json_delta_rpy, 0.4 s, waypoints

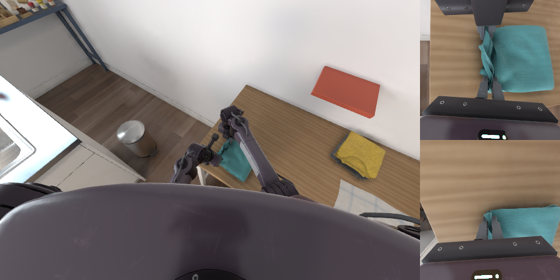R 498 -62 19, -6 -12 -99, -47 -87 14, 8. L 396 -4 22, 31 -39 -87, -61 -78 13, 8. Base. Camera 116 7 728, 47 5 -88, 10 -99 0

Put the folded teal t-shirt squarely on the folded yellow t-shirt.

{"right": {"position": {"x": -2.4, "y": -6.5, "z": 10.4}, "rotation": {"roll": 1.0, "pitch": -0.3, "yaw": -0.9}, "grip": 0.05}, "left": {"position": {"x": -2.5, "y": -5.0, "z": 11.0}, "rotation": {"roll": 1.5, "pitch": -0.1, "yaw": -1.2}, "grip": 0.06}, "base": {"forward": 0.1, "left": 0.1, "turn_left": 0.0}}
